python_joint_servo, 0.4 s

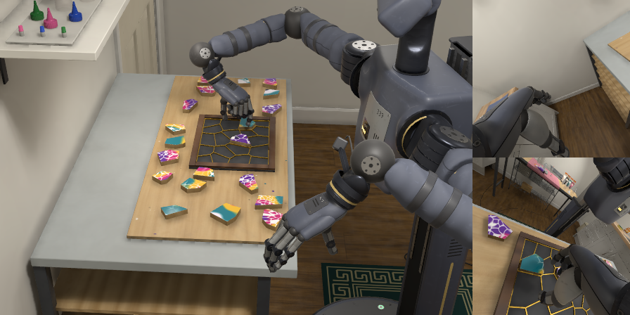R joints 89 79 -98 95 118 -104 -127, 370 -433 896, 0 0 -100, -81 59 0, 39, tips 15 10 124, 15 84 125, 6 44 74, -10 41 65, -21 39 59. L joints 110 94 -81 128 86 -82 34, 421 384 1080, 0 0 -100, -100 0 0, 96, tips 15 12 123, 21 -106 124, 4 -106 125, -13 -107 122, -28 -104 102. Torso joints 646. Base. Camera 726 1244 1867, -17 -82 -54, -98 20 1
right.servo_j([1.556, 1.381, -1.712, 1.651, 2.063, -1.810, -2.215])
right.gripper.move(0.039)
right.move_thumb(0.015, 0.010, 0.124)
right.move_index(0.015, 0.084, 0.125)
right.move_middle(0.006, 0.044, 0.074)
right.move_ring(-0.010, 0.041, 0.065)
right.move_little(-0.021, 0.039, 0.059)
left.servo_j([1.914, 1.638, -1.412, 2.228, 1.492, -1.437, 0.597])
left.gripper.move(0.096)
left.move_thumb(0.015, 0.012, 0.123)
left.move_index(0.021, -0.106, 0.124)
left.move_middle(0.004, -0.106, 0.125)
left.move_ring(-0.013, -0.107, 0.122)
left.move_little(-0.028, -0.104, 0.102)
torso.move(0.646)
base.move(0.000, 0.000, 0.000)

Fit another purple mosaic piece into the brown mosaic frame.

right.servo_j([1.593, 1.120, -1.756, 1.374, 2.211, -1.636, -1.950])
right.move_thumb(0.015, 0.009, 0.124)
right.move_ring(-0.010, 0.041, 0.066)
right.move_little(-0.021, 0.039, 0.060)
left.servo_j([1.924, 1.637, -1.419, 2.228, 1.494, -1.440, 0.597])
